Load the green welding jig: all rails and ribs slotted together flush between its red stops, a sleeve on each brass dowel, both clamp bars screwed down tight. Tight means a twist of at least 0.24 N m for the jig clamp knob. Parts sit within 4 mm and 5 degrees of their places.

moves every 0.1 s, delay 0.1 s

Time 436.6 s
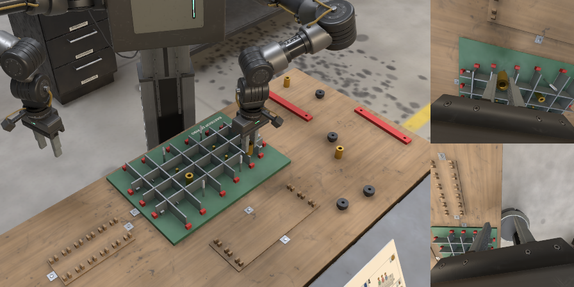C543 R392738493500600500416500555050e340647516 L524756516500600500426500432023e574662528

L431498498e432495474
L431498498e435502480
L433500498e435504485
L439501498
L449505499
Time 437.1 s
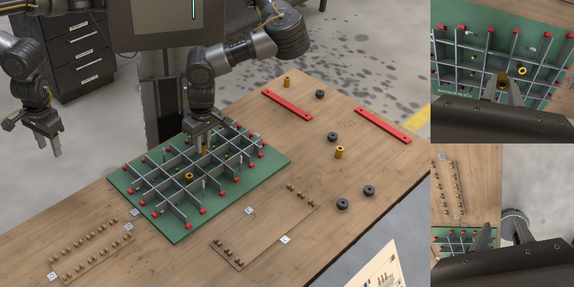C543 R392738493500600500416500555050e340648517 L490756515500600500426501432023e541662518

L461510499
L477513500
L491512500
L499507500
L501503500
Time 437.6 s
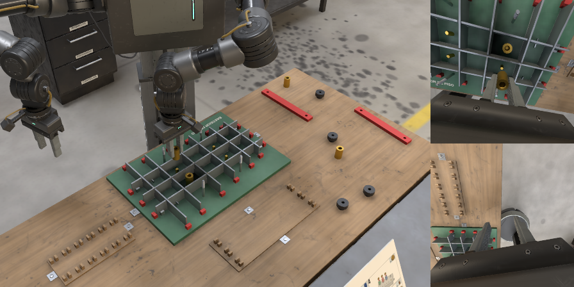C543 R391738493500600500416500555050e340648517 L476761515500600500426500432023e530666517

hold
hold
hold
hold
hold
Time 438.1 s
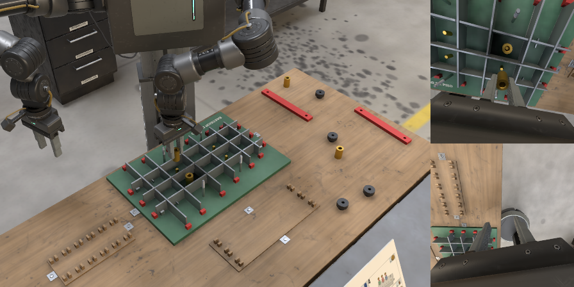C543 R392738493500600500416500555050e340648517 L476762515500600500426500433023e531667517

L501507501
L500516501
L500523502
L500524501
L500520501
L500516501
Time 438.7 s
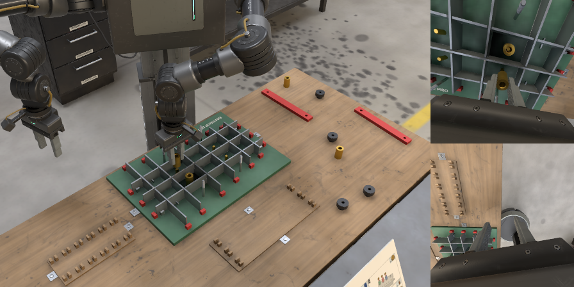C543 R392738493500600500416500555050e340648517 L476771515500600500426500433023e529674517

L501514500
L501514500
L500511500
L500509500
hold
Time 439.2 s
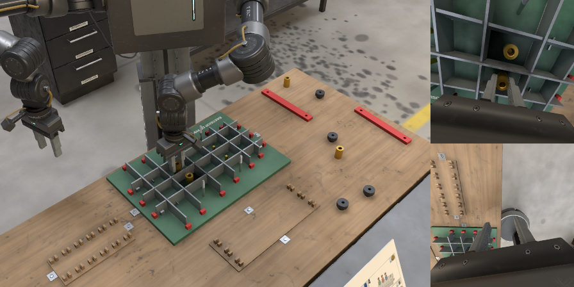C543 R392738493500600500416500555050e340648517 L476777515500600500426500433023e529679518

hold
hold
L500501500500500500510
L500501500500500500509
hold
hold
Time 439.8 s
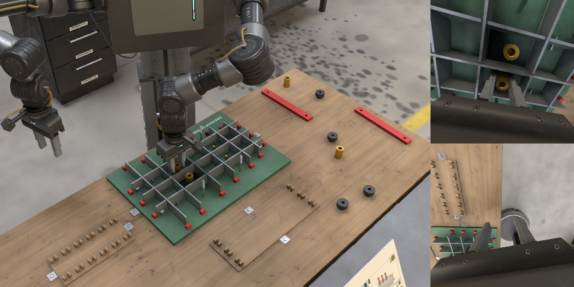C543 R392738493500600500416500555050e340648517 L476778515500600500426500433033e529680518

L500493501
L500482501e500482498
L502465500e503471497
L505448501
L520448504500500500508
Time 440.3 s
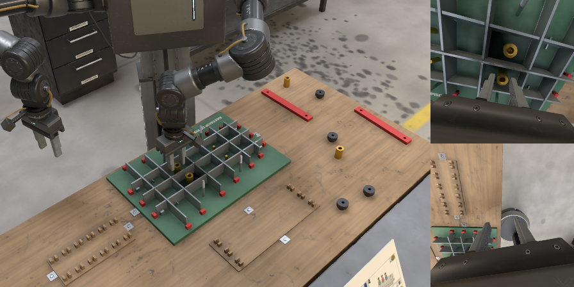C543 R392738493500600500416500555050e340648517 L476769515500600500426500433032e531669517

L543464508
L561484511
L570495512
L571499513e566493517
L569500513
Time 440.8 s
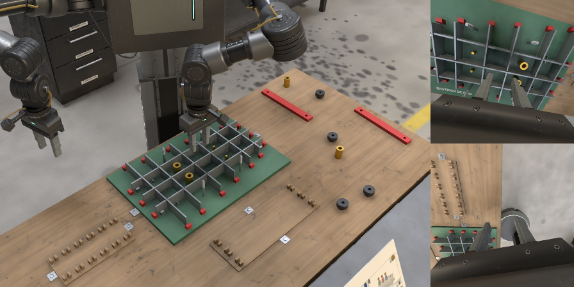C543 R392738493500600500416500555050e340648517 L501756520500600499426499433040e559661522

L567500513
L569501514
L570500513
L569500512
L570500513e554495549
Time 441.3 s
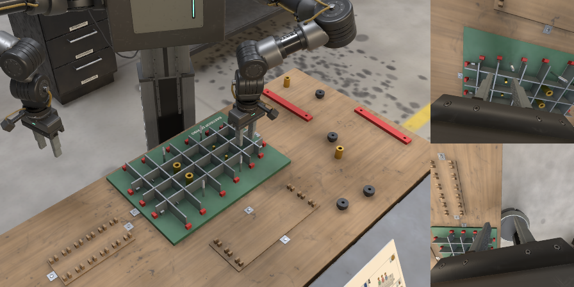C543 R392738493500600500416500555050e340647516 L535756526500600500426499433040e592660540

L569500513
L569499513
L568499513500499499500
L569500513
L569500512e528499555
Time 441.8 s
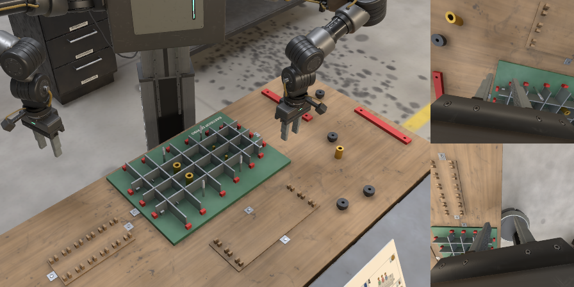C543 R392738493500600500416500555050e340648517 L570756533500600500427500432040e614660568

L568500512
L565500512
L557504511
L545510508
L530515505
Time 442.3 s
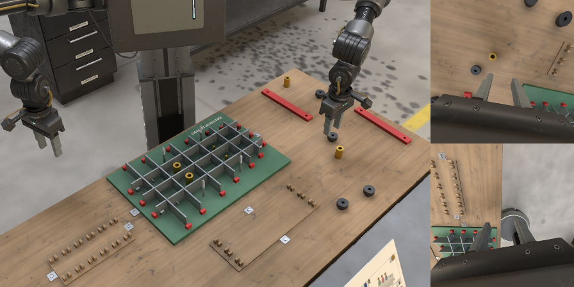C543 R392738493500600500416500555050e340648516 L602757538500600500427500432040e622661589

L515515502
L504511500
hold
hold
hold
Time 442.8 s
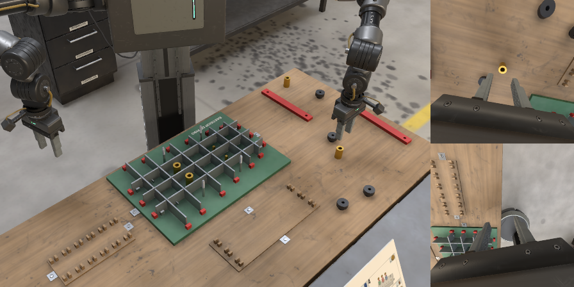C543 R392738493500600500416500555050e340648516 L607762539500600500427500432040e623663590

hold
L500509500
L500520500
L500529500
L501532499500501500500
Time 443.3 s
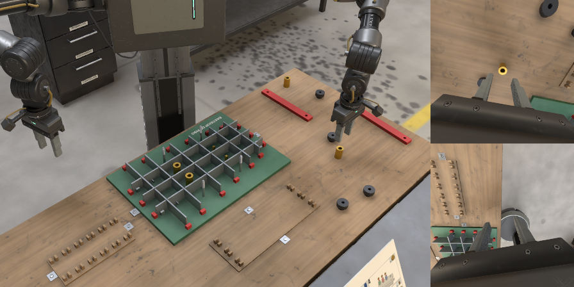C543 R392738493500600500416500555050e340648516 L607767539500600500427500432040e622666588

L501531499e497520492
L500527500
L500519501
L500512500
L500506500
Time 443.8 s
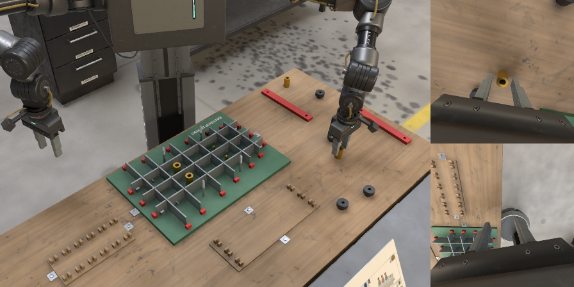C543 R392738493500600500416500555050e340647516 L608781539500600500426500433040e621673585

hold
hold
L500499500500500500460
hold
hold
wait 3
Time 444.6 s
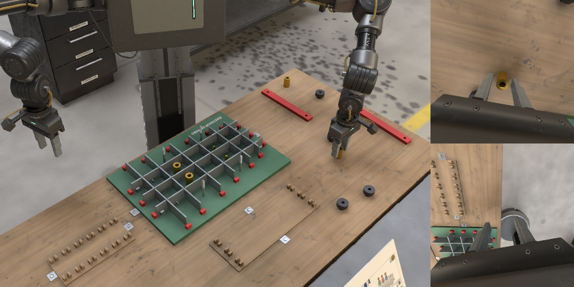C543 R392738493500600500416500555050e340647516 L607782539500600500426500433040e621673585

hold
hold
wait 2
L500490500
L500477500
L500458500
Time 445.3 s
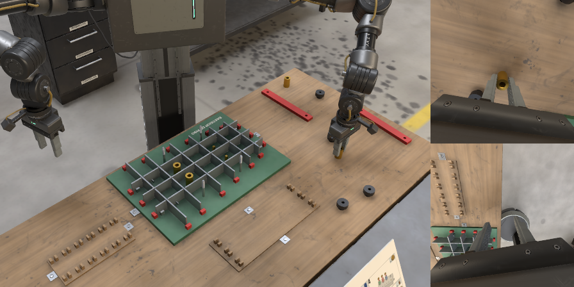C543 R392738493500600500416500555050e340647516 L607779539500600500426500433023e621672586

L496446500
L481447499
L464459497
L448476495e494487477
L438490493e489491463
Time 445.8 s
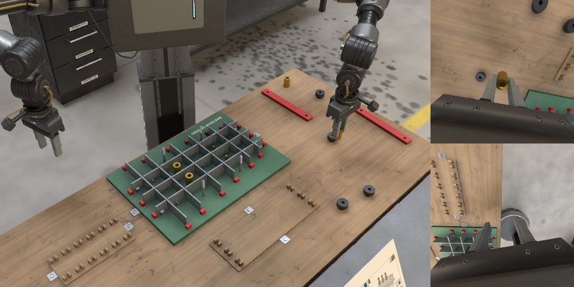C543 R392738494500600500416500555050e340647516 L598757538501600499426500433023e622663586

L434499493e485496455
L433500494e481499451
L433500495e475500447
L434499495500500501500e468502445
L435500494e464501445
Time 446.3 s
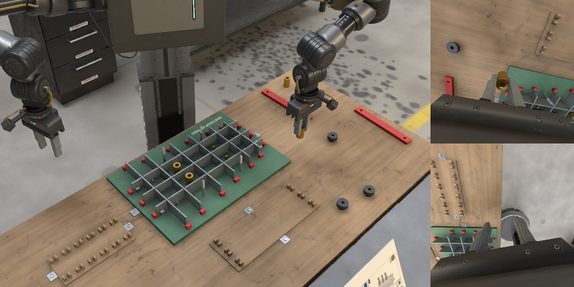C543 R392738493500600500416500555050e340647516 L566756535501600500426500433023e610662561

L434499494e457499444
L435499494e446492443
L434499494e442490446
L438500495e440497454
L442501496e446502463
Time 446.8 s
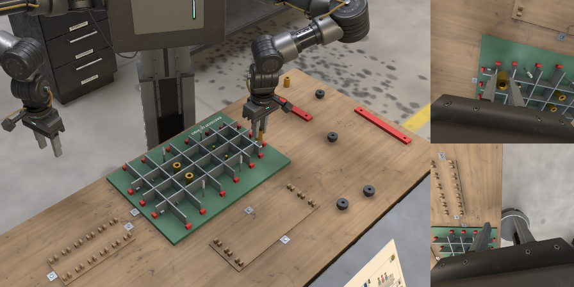C543 R392738493500600500416500555050e340648516 L533756532500600500426500433023e584660534

L453506497e453506472
L466510497e466511482
L481513498e480513490
L492512499
hold
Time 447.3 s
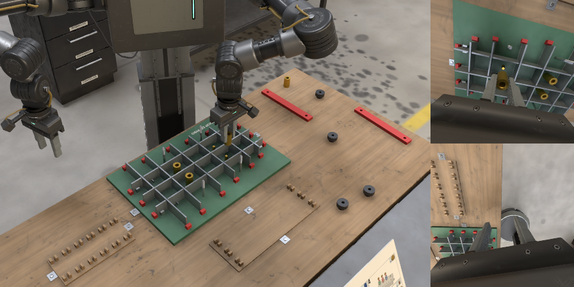C543 R392738493500600500416500555050e340647516 L514760530500600500426500433023e568665525

L501503501
hold
hold
hold
L500507500
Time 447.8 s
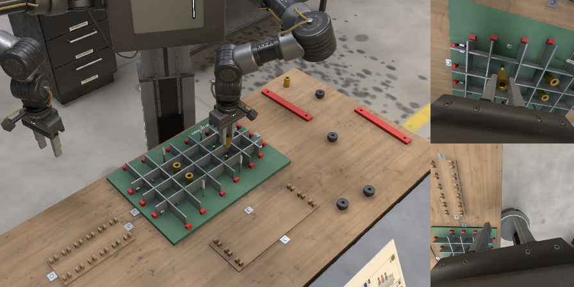C543 R392738493500600500416500555050e340647516 L514761530500600500426500433023e569666525

L500516500
L500523500
L501524500
L501521500
L500517500
